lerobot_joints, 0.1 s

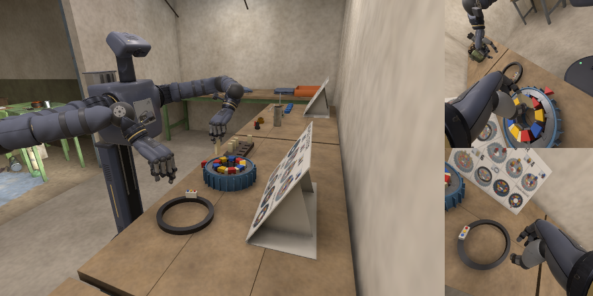R joints 119 88 -112 129 70 -68 45, 450 -350 167, 0 0 -100, 100 0 0, 18, tips 15 23 124, 15 70 126, 7 44 74, -10 41 66, -21 39 59. L joints 99 30 -95 92 128 -64 -54, 477 6 174, -2 -4 -100, 31 95 -4, 11, tips 15 -29 124, 16 -65 125, 7 -45 63, -10 -42 56, -22 -41 51. Torso joints 624. Base. Camera 861 -870 505, -36 86 -36, 93 37 -4
{"right_j1.pos": 119.0, "right_j2.pos": 87.9, "right_j3.pos": -111.6, "right_j4.pos": 129.4, "right_j5.pos": 69.8, "right_j6.pos": -67.8, "right_j7.pos": 45.4, "right_grip.pos": 19, "right_thumb_x.pos": 14.5, "right_thumb_y.pos": 23.3, "right_thumb_z.pos": 124.5, "right_index_x.pos": 14.9, "right_index_y.pos": 69.9, "right_index_z.pos": 125.9, "right_middle_x.pos": 6.5, "right_middle_y.pos": 43.6, "right_middle_z.pos": 73.9, "right_ring_x.pos": -10.2, "right_ring_y.pos": 40.7, "right_ring_z.pos": 65.6, "right_little_x.pos": -21.2, "right_little_y.pos": 39.4, "right_little_z.pos": 59.4, "left_j1.pos": 98.6, "left_j2.pos": 29.8, "left_j3.pos": -94.9, "left_j4.pos": 92.0, "left_j5.pos": 128.5, "left_j6.pos": -63.5, "left_j7.pos": -53.7, "left_grip.pos": 11, "left_thumb_x.pos": 15.0, "left_thumb_y.pos": -29.1, "left_thumb_z.pos": 123.9, "left_index_x.pos": 15.6, "left_index_y.pos": -64.7, "left_index_z.pos": 125.2, "left_middle_x.pos": 6.8, "left_middle_y.pos": -45.2, "left_middle_z.pos": 62.6, "left_ring_x.pos": -10.3, "left_ring_y.pos": -42.1, "left_ring_z.pos": 56.3, "left_little_x.pos": -21.8, "left_little_y.pos": -41.4, "left_little_z.pos": 50.9, "t1.pos": 624.1, "forward.pos": 0.0, "left.pos": 0.0, "turn_left.pos": 0.0}

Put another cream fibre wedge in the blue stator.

{"right_j1.pos": 119.0, "right_j2.pos": 87.9, "right_j3.pos": -111.6, "right_j4.pos": 129.4, "right_j5.pos": 69.7, "right_j6.pos": -67.7, "right_j7.pos": 45.4, "right_grip.pos": 19, "right_thumb_x.pos": 14.7, "right_thumb_y.pos": 24.0, "right_thumb_z.pos": 124.5, "right_index_x.pos": 15.0, "right_index_y.pos": 69.1, "right_index_z.pos": 125.8, "right_middle_x.pos": 6.5, "right_middle_y.pos": 43.8, "right_middle_z.pos": 74.0, "right_ring_x.pos": -10.2, "right_ring_y.pos": 40.6, "right_ring_z.pos": 64.7, "right_little_x.pos": -21.6, "right_little_y.pos": 39.4, "right_little_z.pos": 58.8, "left_j1.pos": 95.7, "left_j2.pos": 17.6, "left_j3.pos": -92.5, "left_j4.pos": 77.4, "left_j5.pos": 130.2, "left_j6.pos": -71.4, "left_j7.pos": -64.6, "left_grip.pos": 0, "left_thumb_x.pos": 16.0, "left_thumb_y.pos": -42.5, "left_thumb_z.pos": 120.2, "left_index_x.pos": 17.2, "left_index_y.pos": -50.3, "left_index_z.pos": 121.0, "left_middle_x.pos": 6.8, "left_middle_y.pos": -44.3, "left_middle_z.pos": 63.0, "left_ring_x.pos": -10.6, "left_ring_y.pos": -42.3, "left_ring_z.pos": 56.1, "left_little_x.pos": -21.3, "left_little_y.pos": -41.4, "left_little_z.pos": 50.8, "t1.pos": 624.6, "forward.pos": 0.1, "left.pos": 0.0, "turn_left.pos": 0.0}
